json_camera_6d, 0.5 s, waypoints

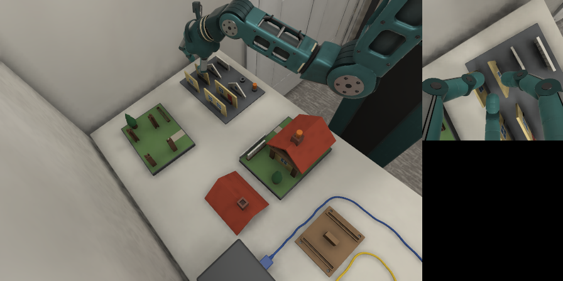R -37 -244 760, -12 19 97, 94 35 4, 26, tips 0 -21 152, 19 11 152, -18 10 152. Base. Camera 1464, -13 -47 -87
{"arm": {"position": [-0.037, -0.244, 0.760], "rotation": [0.334, -0.916, 0.222, 0.935, 0.352, 0.044], "gripper": 0.026, "thumb": [0.000, -0.021, 0.152], "index": [0.019, 0.011, 0.152], "middle": [-0.018, 0.010, 0.152]}, "base": [0.000, 0.000, 0.000]}

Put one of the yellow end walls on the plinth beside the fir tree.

{"arm": {"position": [-0.032, -0.223, 0.797], "rotation": [0.333, -0.916, 0.221, 0.935, 0.351, 0.044], "gripper": 0.026, "thumb": [0.000, -0.021, 0.152], "index": [0.019, 0.011, 0.152], "middle": [-0.018, 0.010, 0.152]}, "base": [0.000, 0.000, 0.000]}
